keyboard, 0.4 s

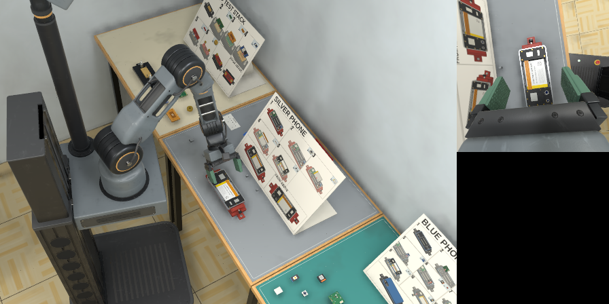R 73 1444 1000, 31 79 -53, -86 0 -50, 94. Base. Camera 1560, 5 80 60, 100 -6 0

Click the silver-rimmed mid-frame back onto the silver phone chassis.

> a11 r24 w20
